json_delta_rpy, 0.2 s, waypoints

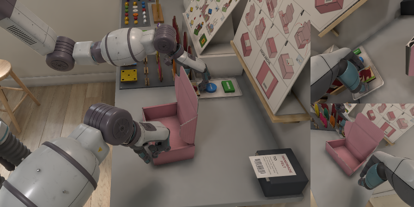R 561 -171 111, 0 0 -100, 89 46 0, 0, tips 21 45 154, 24 72 155, 8 54 93. L 758 239 27, 1 1 -100, -100 2 -1, 56, tips 21 -18 153, 30 -93 155, 6 -95 154. Base. Camera 554 -675 775, 3 74 -67, 100 -7 -2

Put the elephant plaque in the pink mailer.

{"right": {"position": {"x": 1.4, "y": 0.1, "z": 0.1}, "thumb": {"thumb_x": 0.1, "thumb_y": -0.4, "thumb_z": 0.0}, "index": {"index_x": -0.1, "index_y": -0.1, "index_z": 0.0}, "middle": {"middle_x": 0.0, "middle_y": 0.0, "middle_z": 0.1}}, "left": {"position": {"x": -0.5, "y": 0.4, "z": -8.1}, "rotation": {"roll": -0.2, "pitch": 0.3, "yaw": 0.0}, "grip": 0.33, "thumb": {"thumb_x": 0.1, "thumb_y": -3.7, "thumb_z": 0.0}, "index": {"index_x": 0.0, "index_y": 3.5, "index_z": 0.0}, "middle": {"middle_x": 0.0, "middle_y": 5.0, "middle_z": 0.5}}, "base": {"forward": -0.1, "left": -0.1, "turn_left": 0.0}}
